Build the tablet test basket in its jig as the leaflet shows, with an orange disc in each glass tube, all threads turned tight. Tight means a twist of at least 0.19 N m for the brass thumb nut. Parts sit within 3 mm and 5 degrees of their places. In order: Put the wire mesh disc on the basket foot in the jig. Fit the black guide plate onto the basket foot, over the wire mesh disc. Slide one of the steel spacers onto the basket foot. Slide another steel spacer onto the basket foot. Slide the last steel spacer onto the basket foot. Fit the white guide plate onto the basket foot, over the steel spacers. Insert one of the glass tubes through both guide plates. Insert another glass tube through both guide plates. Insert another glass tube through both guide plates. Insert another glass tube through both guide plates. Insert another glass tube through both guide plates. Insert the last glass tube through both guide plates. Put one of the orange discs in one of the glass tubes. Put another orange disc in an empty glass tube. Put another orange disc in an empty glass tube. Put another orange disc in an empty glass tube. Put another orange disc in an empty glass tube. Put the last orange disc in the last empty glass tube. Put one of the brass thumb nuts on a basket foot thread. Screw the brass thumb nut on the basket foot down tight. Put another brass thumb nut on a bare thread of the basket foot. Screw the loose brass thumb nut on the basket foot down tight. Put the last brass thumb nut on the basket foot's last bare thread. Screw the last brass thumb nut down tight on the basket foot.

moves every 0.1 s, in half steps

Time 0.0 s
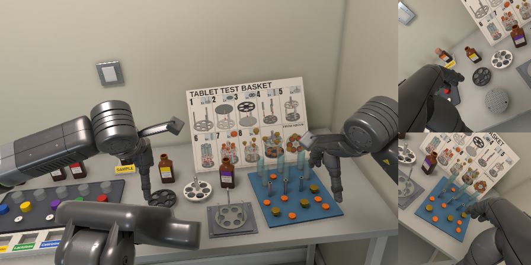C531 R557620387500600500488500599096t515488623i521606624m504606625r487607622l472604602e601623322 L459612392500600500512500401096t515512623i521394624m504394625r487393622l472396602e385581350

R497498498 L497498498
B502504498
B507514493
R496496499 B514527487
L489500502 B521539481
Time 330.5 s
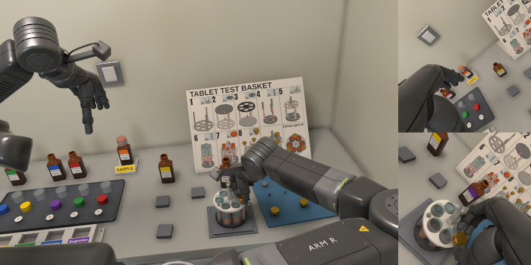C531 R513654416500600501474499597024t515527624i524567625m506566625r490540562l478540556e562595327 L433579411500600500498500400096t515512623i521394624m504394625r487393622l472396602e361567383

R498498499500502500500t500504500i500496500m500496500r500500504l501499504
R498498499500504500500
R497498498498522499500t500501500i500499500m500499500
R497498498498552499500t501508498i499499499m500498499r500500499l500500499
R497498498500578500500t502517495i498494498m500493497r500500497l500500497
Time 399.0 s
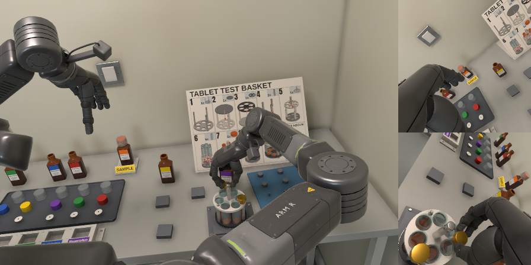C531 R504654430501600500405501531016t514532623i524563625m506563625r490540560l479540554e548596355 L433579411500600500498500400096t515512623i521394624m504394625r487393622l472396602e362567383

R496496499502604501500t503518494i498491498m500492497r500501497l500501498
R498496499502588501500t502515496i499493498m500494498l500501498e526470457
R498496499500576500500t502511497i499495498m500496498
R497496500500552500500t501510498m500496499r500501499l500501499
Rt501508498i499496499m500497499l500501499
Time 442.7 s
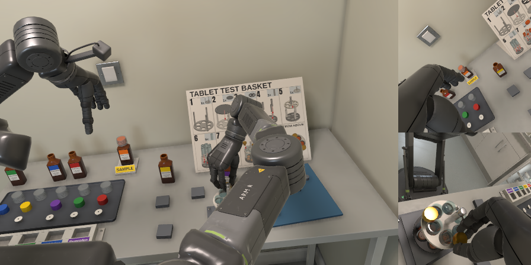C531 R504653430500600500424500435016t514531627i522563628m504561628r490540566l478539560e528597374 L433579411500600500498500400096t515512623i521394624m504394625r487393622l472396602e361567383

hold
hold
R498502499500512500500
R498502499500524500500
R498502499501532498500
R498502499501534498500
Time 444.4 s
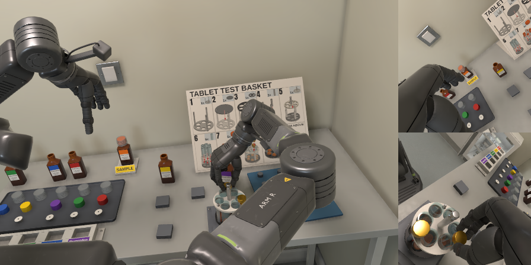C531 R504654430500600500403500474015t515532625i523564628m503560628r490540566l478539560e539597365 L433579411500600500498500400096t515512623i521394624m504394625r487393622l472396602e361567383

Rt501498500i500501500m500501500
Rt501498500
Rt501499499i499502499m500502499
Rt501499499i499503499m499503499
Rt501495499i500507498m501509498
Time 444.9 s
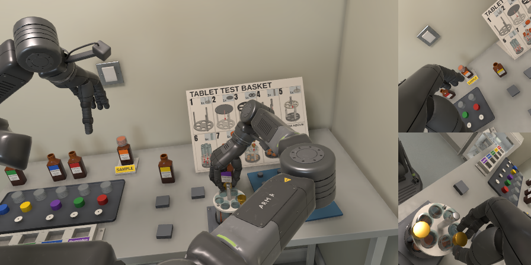C531 R504654430500600500403500475021t515527624i522565627m503562627r490540566l478539560e540598365 L433579411500600500498500400096t515512623i521394624m504394625r487393622l472396602e361567383

Rt501495500i501504499m502507498
Rt500498500i501501499m503504499
Rt500502500i501497499m502499499
Rt500504500m502498500
hold
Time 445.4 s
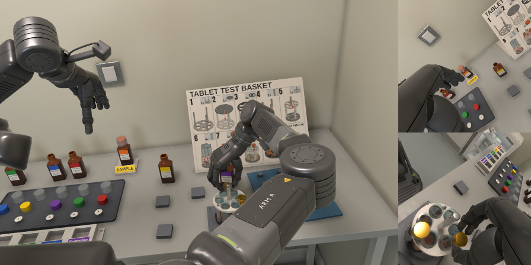C531 R504654430500600500403500475026t515526624i523567625m506567625r490540566l478539560e540598365 L433579411500600500498500400096t515512623i521394624m504394625r487393622l472396602e361567383

hold
hold
hold
R498498499500498500500t499499500m500501500e496494502
R498498499500492500500
R498498499500472500500
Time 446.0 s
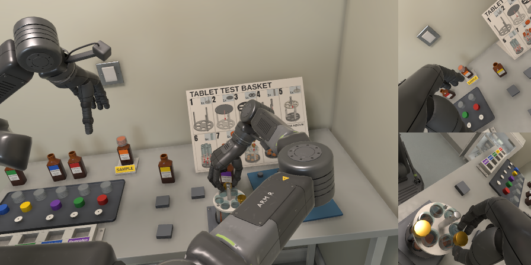C531 R504654430500600500404500471026t515527624i523567625m506567626r490540566l478539560e539597366 L433579411500600500498500400096t515512623i521394624m504394625r487393622l472396602e361567383

R497496498500452500500
R497496498500442500500
R497498498500442500500
R497498498500462500500
hold
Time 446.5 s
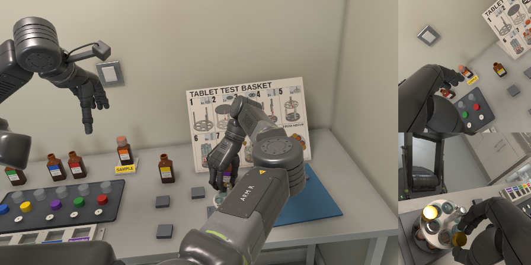C531 R503654430499600500424500435026t515526624i523567625m506567625r490540566l478539560e528598374 L432579411500600500498500400096t515512623i521394624m504394625r487393622l472396602e361567383

hold
hold
hold
hold
Rt500508500i498493500m498494500
Rt500510500i498492500m498490500
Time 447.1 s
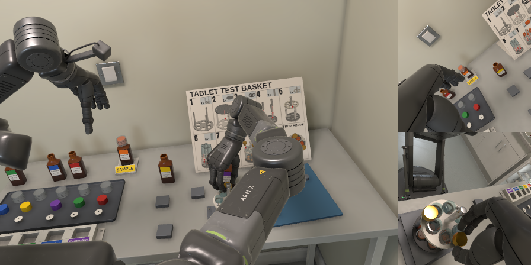C531 R504654430500600500424500435024t515527624i523566625m506566626r490540566l478539560e528598374 L433579411500600500498500400096t515512623i521394624m504394625r487393622l472396602e361567383

Ri498492500
Rt501515499i499492500m499494500
Rt501521497m499491498
Rt502528493i499491499m500488496
Rt503531489i499488497m501486493
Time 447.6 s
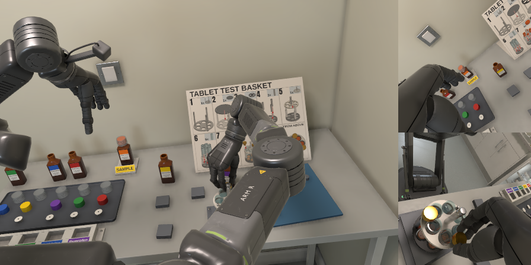C531 R504653430500600500424500435016t514531627i522563628m503560627r490540566l478539560e528598374 L433579411500600500498500400096t515512623i521394624m504394625r487393622l472396602e362567383

Rt502527492m502485493
Rt501524492
hold
R498502496
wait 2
R500502497500512500500
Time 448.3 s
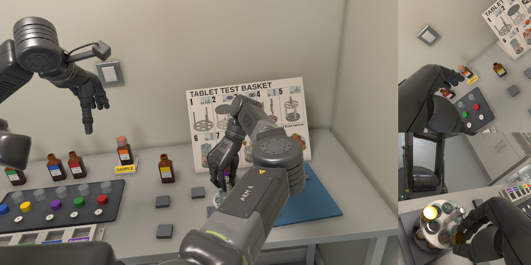C531 R504653430500600500424500435015t515531627i522563628m504559627r490540566l478539560e528598374 L433579411500600500498500400096t515512623i521394624m504394625r487393622l472396602e361567383

R498502496500524500500e520496490
R498502496500532500500
R498502496500534500500
R498500499500532500500
R498500499500532500500
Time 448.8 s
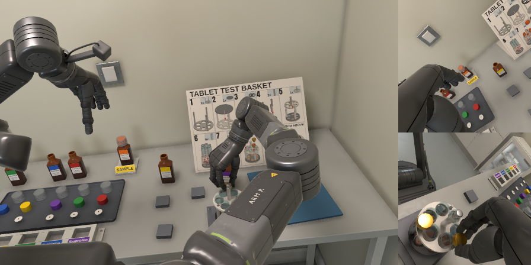C531 R504653430500600500410500455015t510530626i522561627m504560627r490540566l478539560e534597369 L433579411500600500498500400096t515512623i521394624m504394625r487393622l472396602e362567383

R498502499500534500500
R498500499500532500500
R497500500500520500500
hold
hold
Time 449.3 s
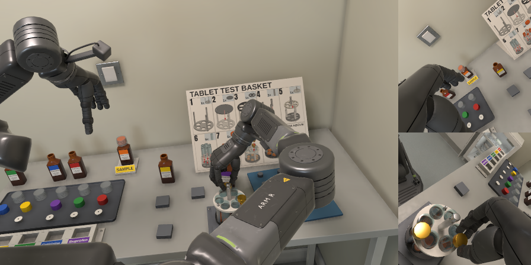C531 R504654429500600500404500473015t507531626i522560627m504561627r490540566l478539560e539597365 L433579411500600500498500400096t515512623i521394624m504394625r487393622l472396602e362567383

hold
hold
Rt504503500i499495499m500492497
R498500499501502498500t499500500i500499500m500499500
Rt500499500i500501500m500501500
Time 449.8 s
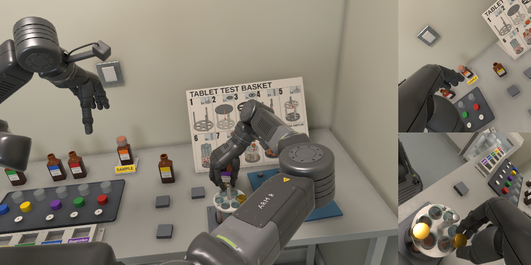C531 R503654430500600500403500474017t507528626i522561628m504560627r490540566l478539560e539597365 L433579411500600500498500400096t515512623i521394624m504394625r487393622l472396602e362567383

Ri500502500m500503500
Rt500499500i499503500m500503500
Rt500498500i499503500m500503500
Rt503494499i500506498m500506499
Rt506496499i501506498m501506499
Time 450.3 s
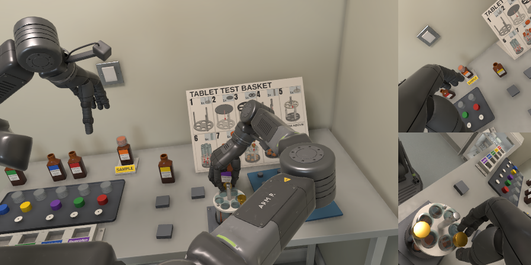C531 R504654430500600500403500474024t507527626i521565627m504565627r490540566l478539560e539597365 L433579411500600500498500400096t515512623i521394624m504394625r487393622l472396602e362567383

Rt506499498i502503498m502502498
Rt505502499i502499499
hold
hold
Rt501501500m500499500
hold
R498498499
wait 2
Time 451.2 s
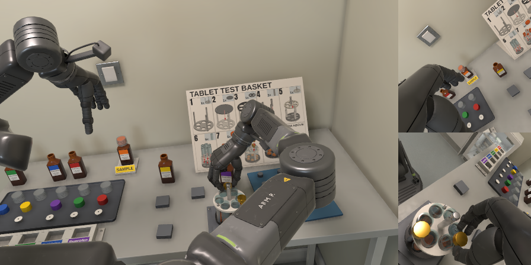C531 R504654430500600500403500474025t515527624i524567625m506566625r490540566l478539560e539597365 L433579411500600500498500400096t515512623i521394624m504394625r487393622l472396602e361567383

R497498498500498500500m500501500
R498498499500492500500
R498496499500474500500
R498496499500454500500e457496536
R497498498500440500500
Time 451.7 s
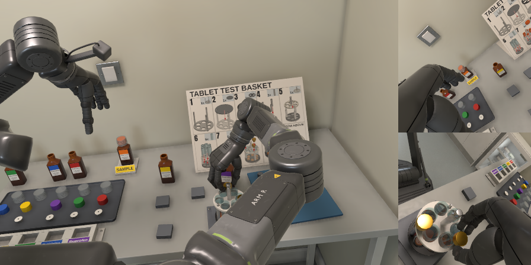C531 R504654430500600500412500453025t515527624i524567625m506567625r490540566l478539560e535597369 L433579411500600500498500400096t515512623i521394624m504394625r487393622l472396602e361567383

R497498498500442500500
R498498496500462500500
hold
R500496497
hold
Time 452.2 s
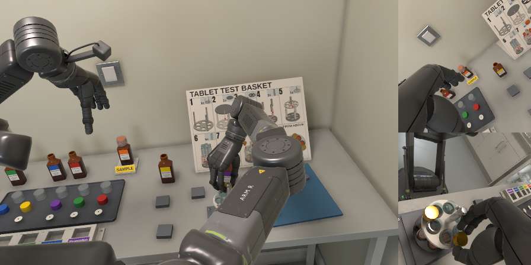C531 R504654430499600500424500435025t515527624i524567625m506567625r490540566l478539560e528598374 L433579411500600500498500400096t515512623i521394624m504394625r487393622l472396602e362567383

hold
R497472498t500494500i500505500m500505500
R500444497
R510422493501506498500
R524422488501510498500i500502500e519462487
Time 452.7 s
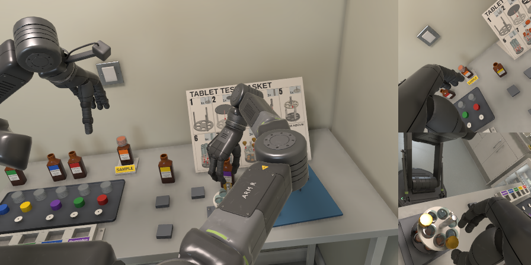C531 R505643429500600501423501436035t515521624i524572625m506572625r490540566l478539560e529594373 L432579411500600500498500400096t515512623i521394624m504394625r487393622l472396602e362567383

R543442482500516500500e530470479
R557472479500522500500e539488469
R573508474500528500500e551504460
R580534471500530500500
R580556471500530500500
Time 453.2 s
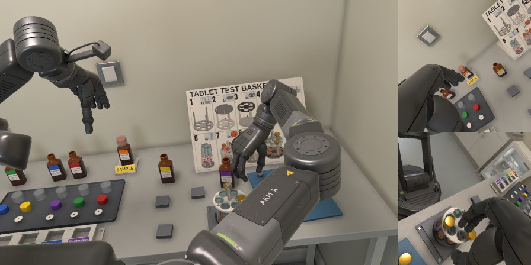C531 R523642424500600500411500455036t515521624i524572625m506572625r490540566l478539560e541591364 L433579411500600500498500400096t515512623i521394624m504394625r487393622l472396602e362567383

R570570474500526500500
R560578479500524500500
R547580482500520500500
R532574486500512500500
R517560490501506498500e503524500
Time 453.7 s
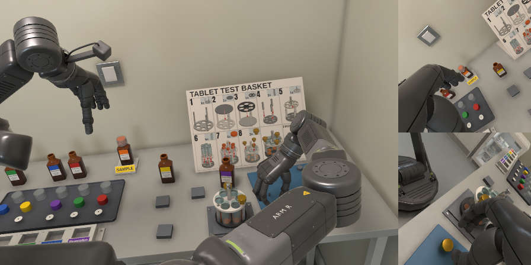C531 R536662419500600500404500470036t515521624i524572625m506572625r490540566l478539560e547601357 L433579411500600500498500400096t515512623i521394624m504394625r487393622l472396602e361567383

R505534496e498510503
R500510497
R497498498500500500500
hold
R498496499
hold
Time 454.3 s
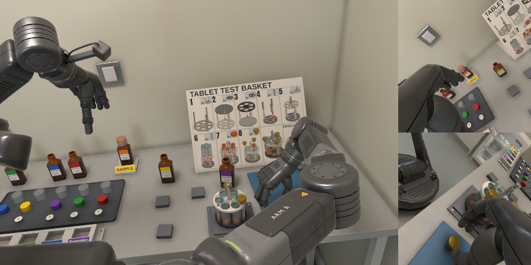C531 R536666419500600500404500471036t515521624i524572625m506572625r490540566l478539560e547602357 L433579411500600500498500400096t515512623i521394624m504394625r487393622l472396602e361567383

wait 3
R498496496
hold
hold
R498496499
hold
hold
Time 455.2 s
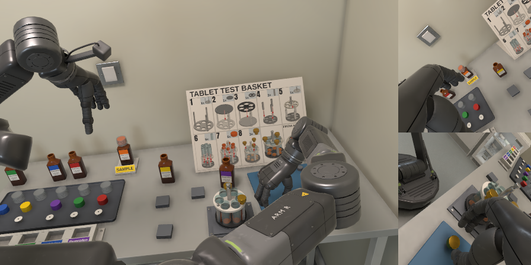C531 R536665419500600500404500471036t515521624i524572625m506572625r490540566l478539560e547602357 L433579411500600500498500400096t515512623i521394624m504394625r487393622l472396602e361567383

R496510499
R494524501
R496532499
R498528499
R498516499
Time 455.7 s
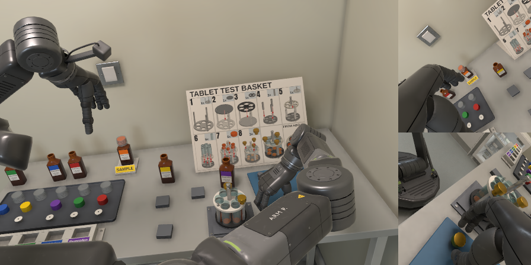C531 R536672420500600500404500471036t515521624i524572625m506572625r490540566l478539560e546605358 L433579411500600500498500400096t515512623i521394624m504394625r487393622l472396602e361567383

R497504498
hold
hold
hold
Rt500506500i500496500m500495500
hold
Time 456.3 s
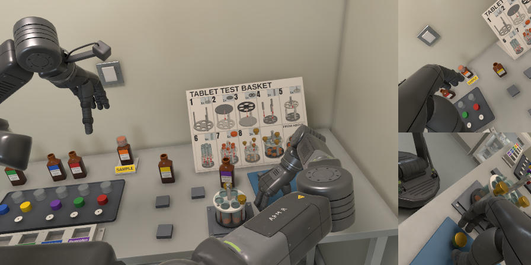C531 R536672420500600500404500471035t515522624i524572625m506571625r490540566l478539560e546605358 L433579411500600500498500400096t515512623i521394624m504394625r487393622l472396602e361567383

Ri500496500m500495500
Rt500504500i500496500m500495500
Rt500504500i500496500m500495500
Rt500504500i500496500m500495500
Rt500504500i500496500m500495500
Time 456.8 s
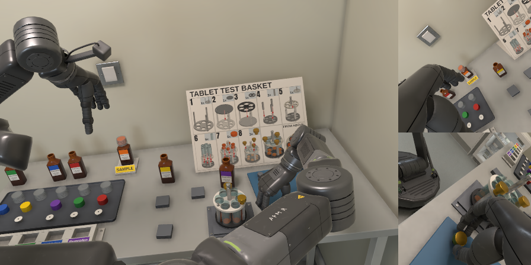C531 R536672420500600500404500471020t515529625i524565625m506564626r490540566l478539560e546605358 L433579411500600500498500400096t515512623i521394624m504394625r487393622l472396602e361567383

Rt500499500i500496500m500500499
Ri500495500m500500499
Rt500506499i499500500m500497499
Rt501512497i499499499m500494499r500501498l501501498
Rt501510498i499500499m500496499r500500497
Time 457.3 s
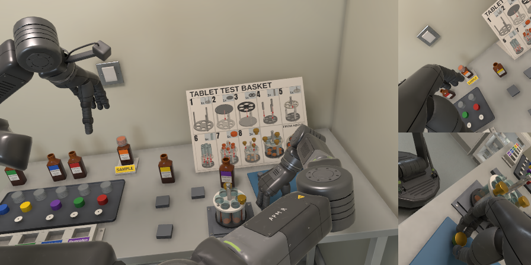C531 R536672420500600500404500471019t515529625i524563625m506562626r490540566l479539559e546605358 L433579411500600500498500400096t515512623i521394624m504394625r487393622l472396602e361567383

R497482498t501509498i500497499m500495498l501500497
R497458498r500500497l500500497
R492430497r500500497
R482410494500502500500t500509498i499496499m500494498r500500497l501500498e514456483
R469400495500506500500t500510497r500500497l501501498
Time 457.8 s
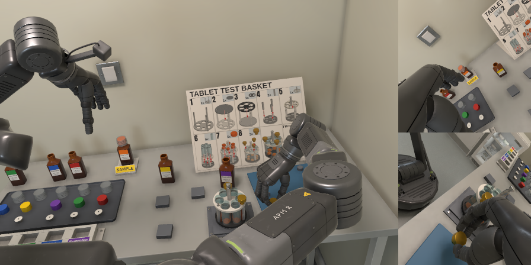C531 R535660419500600500404500471018t515530625i524563625m506562626r490540561l479539555e548600356 L433579411500600500498500400096t515512623i521394624m504394625r487393622l472396602e361567383

R457398494500508500500t501511497i499496499l501501498
R445406490500508500500t501512496i499495498m499493497r500501497l500500498
R434416489500508500500t501512497l500500498
R422430488500512500500e507472487 Le503498500
R412444489500514500500e505476489
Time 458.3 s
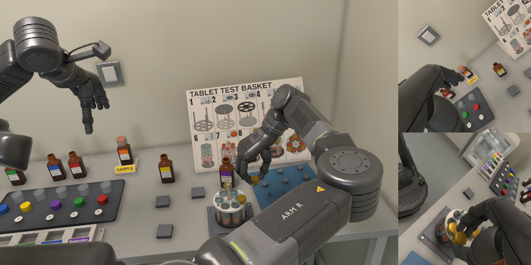C531 R520638418501600500402501479017t515530624i524563625m506562625r490541557l479540552e551591351 L433579411500600500498500400096t515512623i521394624m504394625r487393622l472396602e361567383

R406466487499514502500r499501499l500501499e503486492
R406490487500514503500e501496498
R417520489500512503500e500502503
R435550490500510500500i499496499r500502499l500501499e498518506
R456566493500506500500e499524504
